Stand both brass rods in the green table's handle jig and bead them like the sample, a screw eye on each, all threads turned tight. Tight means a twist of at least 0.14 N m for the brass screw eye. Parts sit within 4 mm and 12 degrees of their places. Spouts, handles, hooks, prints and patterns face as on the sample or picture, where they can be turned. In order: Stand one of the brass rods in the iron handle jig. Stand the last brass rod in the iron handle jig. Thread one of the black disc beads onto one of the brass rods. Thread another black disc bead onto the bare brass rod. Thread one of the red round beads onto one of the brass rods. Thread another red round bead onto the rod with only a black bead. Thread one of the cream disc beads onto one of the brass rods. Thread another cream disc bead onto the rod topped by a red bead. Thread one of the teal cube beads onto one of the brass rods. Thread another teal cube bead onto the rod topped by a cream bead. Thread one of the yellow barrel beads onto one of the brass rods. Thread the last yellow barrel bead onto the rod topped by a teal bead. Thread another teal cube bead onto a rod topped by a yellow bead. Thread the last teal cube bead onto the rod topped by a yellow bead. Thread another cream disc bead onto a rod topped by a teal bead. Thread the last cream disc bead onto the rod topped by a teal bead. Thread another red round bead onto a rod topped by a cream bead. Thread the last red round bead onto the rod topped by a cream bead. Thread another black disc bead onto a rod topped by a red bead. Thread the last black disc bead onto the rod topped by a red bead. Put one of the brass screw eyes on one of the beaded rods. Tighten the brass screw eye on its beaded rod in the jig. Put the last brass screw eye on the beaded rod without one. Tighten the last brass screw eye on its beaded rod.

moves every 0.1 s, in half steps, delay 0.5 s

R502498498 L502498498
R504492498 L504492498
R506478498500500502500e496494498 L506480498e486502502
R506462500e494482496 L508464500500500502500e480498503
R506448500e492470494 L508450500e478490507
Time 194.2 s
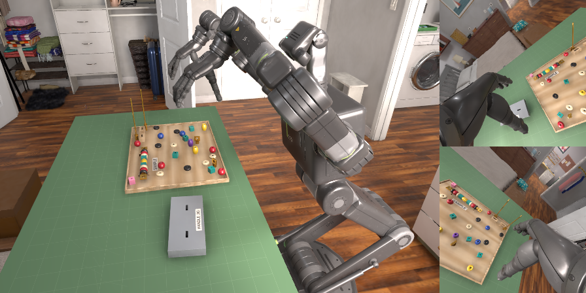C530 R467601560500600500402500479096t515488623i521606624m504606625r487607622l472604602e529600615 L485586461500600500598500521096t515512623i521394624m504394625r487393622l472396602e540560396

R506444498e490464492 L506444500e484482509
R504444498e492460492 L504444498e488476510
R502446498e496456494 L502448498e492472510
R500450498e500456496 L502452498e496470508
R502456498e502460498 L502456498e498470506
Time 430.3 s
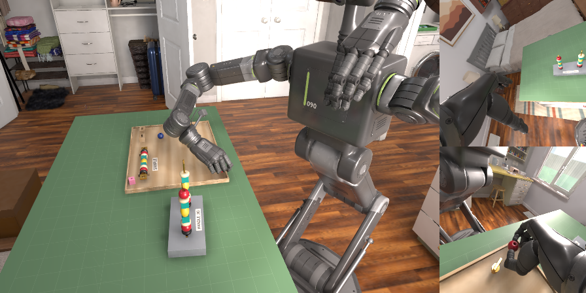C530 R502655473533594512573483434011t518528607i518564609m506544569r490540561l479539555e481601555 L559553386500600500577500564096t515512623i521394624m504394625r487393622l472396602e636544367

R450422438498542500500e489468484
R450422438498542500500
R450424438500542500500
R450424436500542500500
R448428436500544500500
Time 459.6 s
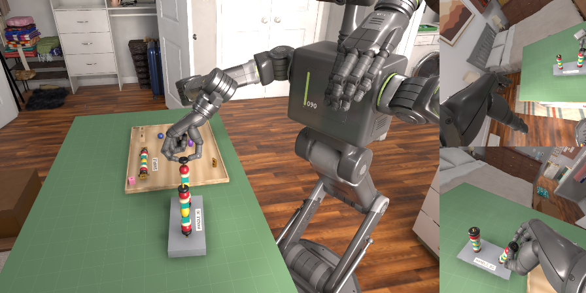C530 R476616425503595469400500490011t517527607i518564608m506544567r490541560l479541554e476599512 L559553386500600500577500564096t515512623i521394624m504394625r487393622l472396602e636544367

hold
hold
R498502502t500501499i500497499m500500501
Ri500499500m500500501
R500504504t500499500i500501500m500500499
R500504504t500498500m500500499
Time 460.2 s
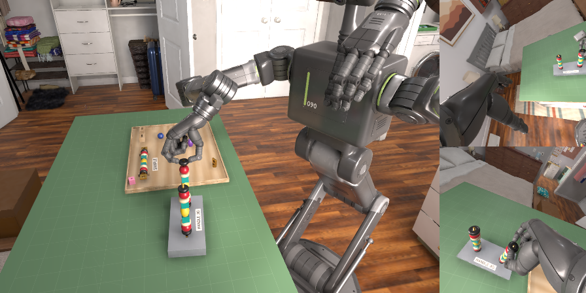C530 R476618425503595469400500490011t517527607i518564608m506544567r490541560l479541554e476600513 L559553386500600500577500564096t515512623i521394624m504394625r487393622l472396602e636544367

R500506502t500497500i500502499
R498502504t499494500i499507499m500500503r500500502l500500502
R497486522t499497500m500500505l500498503
R497470542m500500505r500500502l500499504
R494454560m500500504r500500502l500499503e486468548
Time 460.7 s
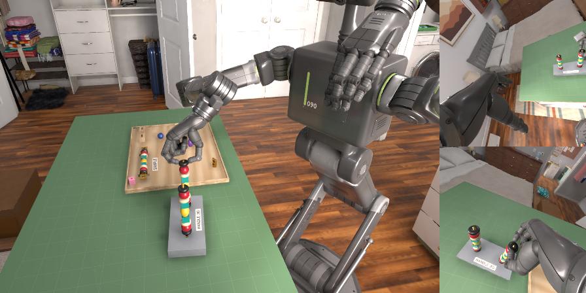C530 R476618425503595469400500490012t517527607i518564608m506544567r490541560l479541554e476600513 L559553386500600500577500564096t515512623i521394624m504394625r487393622l472396602e636544367

R496444566r500500502e484448556
R498428562r500500502e482424555
R502422548e487416542
R505428534r500499501e493422528
R503440524r500499501e497438520
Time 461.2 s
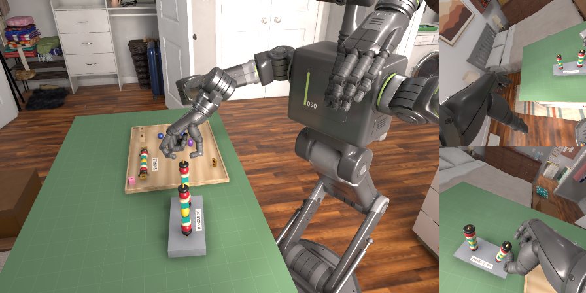C530 R476616430503595469400500490020t516522607i517571607m506543572r490541562l478539558e475600516 L559553385500600500577500564096t515512623i521394624m504394625r487393622l472396602e636544367

R504464514r500499501e500460512
hold
hold
R498500502
hold
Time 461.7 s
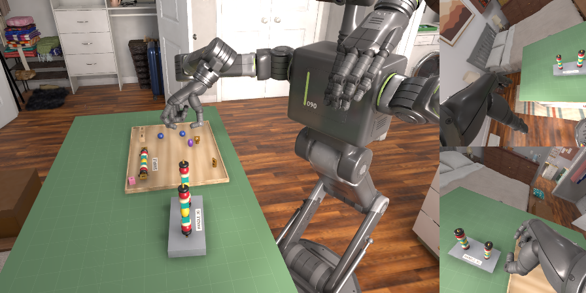C530 R476599441503595469400500490020t516522607i517572607m506543574r490541565l478539559e472584527 L559553386500600500577500564096t515512623i521394624m504394625r487393622l472396602e636544367

B501503498
B505511494
B510522487
B515534480
B520544473
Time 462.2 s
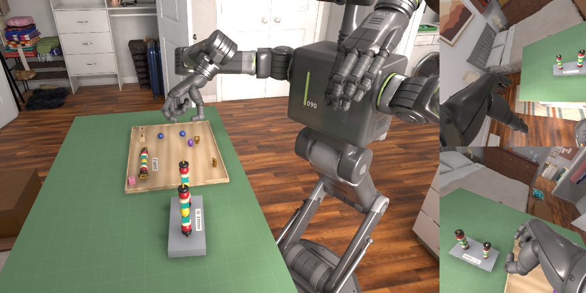C530 R476596443503595469400500490020t516522607i517572607m506543574r490540566l478539559e472579529 L559553386500600500577500564096t515512623i521394624m504394625r487393622l472396602e636544367

B524552469
B526557466
B527560464
B528560463
B527557465
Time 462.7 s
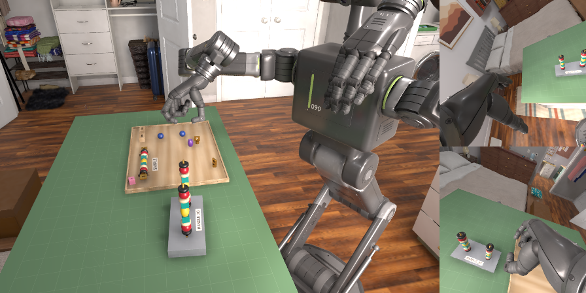C530 R477596438502595469400500495020t516522607i517572607m506543574r490540566l478539559e476579524 L557552378500600499579500561096t515512623i521394624m504394625r487393622l472396602e634544357

B525552468
B521546472
B517537477
B511526484
B506514492
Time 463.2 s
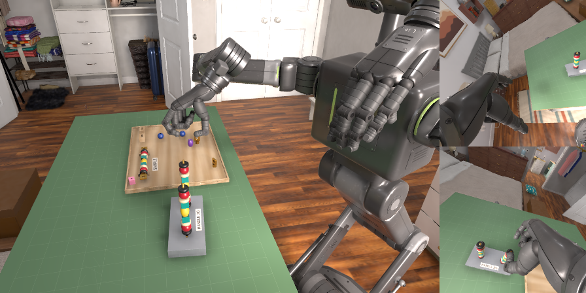C530 R480596420498595469400500507020t516522607i517572607m506543574r490540566l478539559e489579507 L552553350500600500586500550096t515512623i521394624m504394625r487393622l472396602e626544322

hold
hold
hold
hold
hold
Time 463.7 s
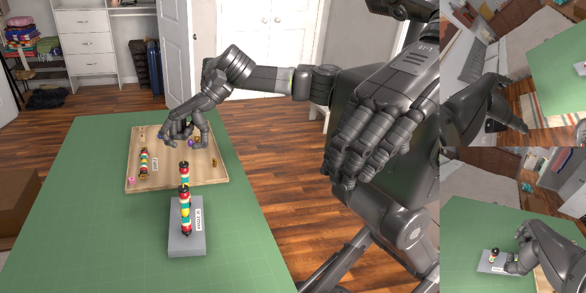C530 R480597408495595470401500516020t516522607i517572607m506543574r490540566l478539559e498579494 L545553332501600500590499543096t515512623i521394624m504394625r487393622l472396602e615544296

hold
hold
hold
hold
Rt500499501i500501502m500500501
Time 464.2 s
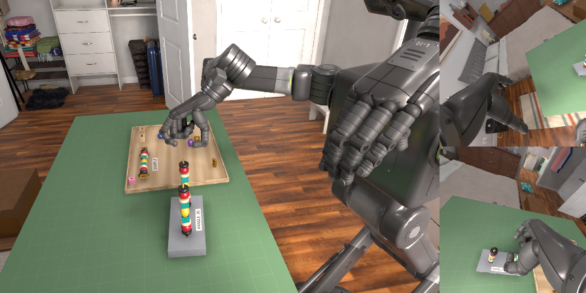C530 R480596409495595469401500516020t516522607i517572607m506543574r490540566l478539559e498579493 L546553333500600500590500543096t515512623i521394624m504394625r487393622l472396602e616544295

Rt501495508i500508511m499501512
Rt502483516i501521517m498514535
Rt499472515i505528513m499537546
Rt500473507i506520505m501557535
Rt498483500i505508500m502546515
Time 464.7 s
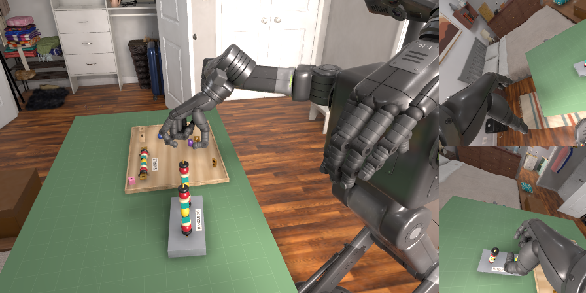C530 R480596408495595470401500516020t516522607i517572607m506543574r490540566l478539559e498579493 L546553333500600500590500543096t515512623i521394624m504394625r487393622l472396602e616544295

Ri503504499m501527502
hold
hold
hold
R505508528502492500500t499505501i500492501m500495499
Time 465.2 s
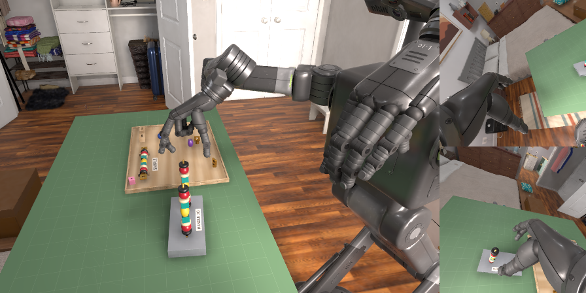C530 R480596408495595470401500516089t517492624i522602625m506590626r490540566l478539559e498579493 L546553332500600500590500543096t515512623i521394624m504394625r487393622l472396602e616544295

R510518558506484500500t499510501i500486501m500489499
R515528591510478500500t500513501i500487500m500488500
R519532605510474500500t500513500i500489500m500487500
R520540613512470500500t500512500i500488500m500487500
R520546611512468500500t500512500i500488500m500488500
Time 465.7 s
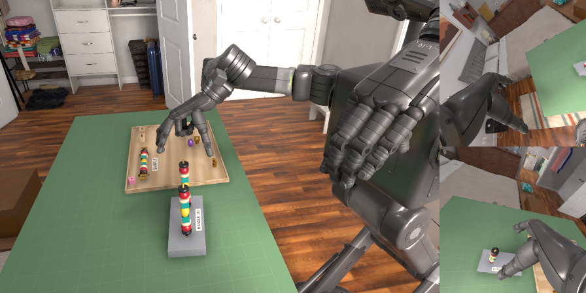C530 R480597408495595470401500515096t516488623i524605624m506606626r490540566l478539559e498579493 L546553332500600500590500543096t515512623i521394624m504394625r487393622l472396602e616544295

R521554605512470500500t500513500i500488500m500488500
R519562601512470502500t500511500i500488500m500488500
R519568599512470504500t500510500i500488500m500488500
R517568597512470504500t500509500i500495500m500488500
R517570595512470504500t500510500i500495500m500495500
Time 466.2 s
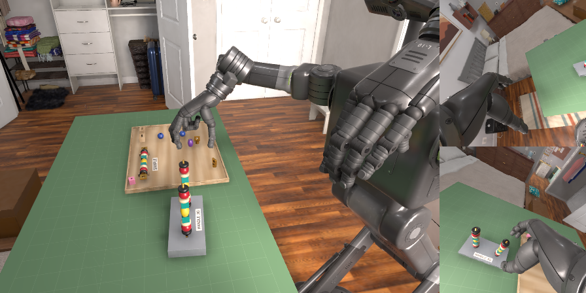C530 R484605431500597477400499495061t515508624i524583625m506585625r490540566l478539559e509582516 L546553333500600500590500543096t515512623i521394624m504394625r487393622l472396602e616544295

R517570593512470504500t500504500m500496500e615458548
R517572593512470504500t500504500i500497500e605460535
R517570591512470504500t501508498i500495499m500495499
R515572591512472504500t500502500i500499500m500499500
R515570585510474502500
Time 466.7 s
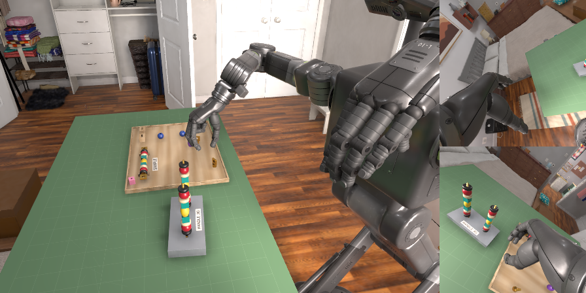C530 R489620455502599487405498470028t515524625i524567626m506567625r490540566l478539559e537578541 L546553333500600500590500543096t515512623i521394624m504394625r487393622l472396602e616544295

R512566568508482502500
R508556548504490502500i500501500
R503536524502496500500
hold
hold
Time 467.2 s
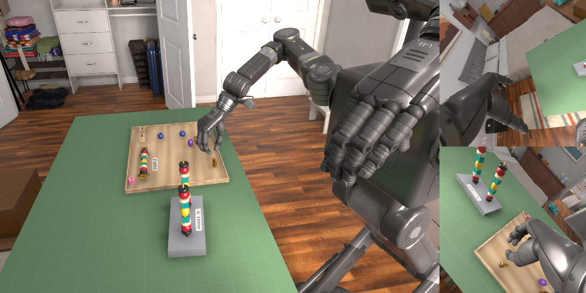C530 R494638478501600497415499448016t516532624i524562625m506563625r490540566l478539559e561568549 L546553333500600500590500543096t515512623i521394624m504394625r487393622l472396602e616544294

hold
hold
hold
R498498496
R496498494
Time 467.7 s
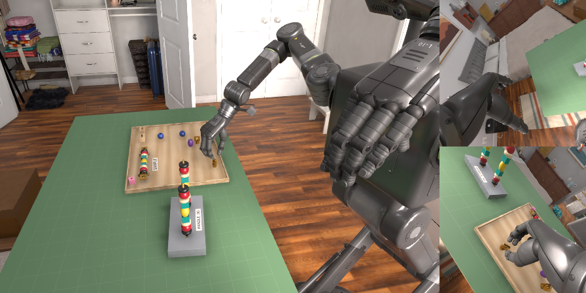C530 R496648487500600500419500442019t515530625i524564625m506564625r490540566l478539559e565564549 L546553333500600500590500543096t515512623i521394624m504394625r487393622l472396602e616544294

hold
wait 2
R498508494500496500500
R498518492500492500500
R498524494
R498524498
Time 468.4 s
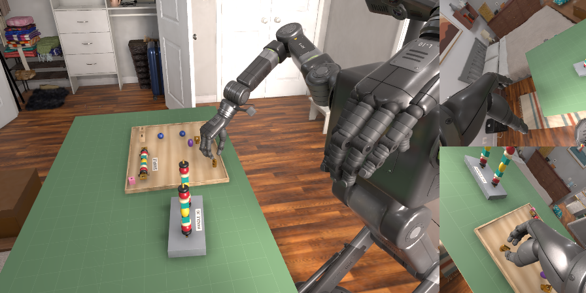C530 R495647486500600500418500442019t515530625i524564625m506564625r490540566l478539559e565564549 L546553333500600500590500543096t515512623i521394624m504394625r487393622l472396602e616544295

R498520498
R498514498
R498508498
hold
hold
hold
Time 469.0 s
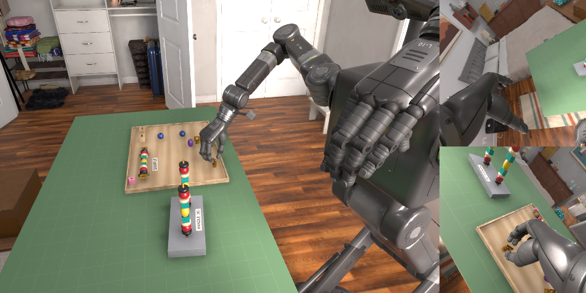C530 R495651486500600500421500439019t515530625i524564625m506564625r490540566l478539559e562566549 L546553333500600500590500543096t515512623i521394624m504394625r487393622l472396602e616544295

Rt500506500i500495500m500495500
hold
Rt500506500i500495500m500495500
Rt500505500i500495500m500495500
Rt500505500i500495500m500495500
Rt500506500i500494500m500495500
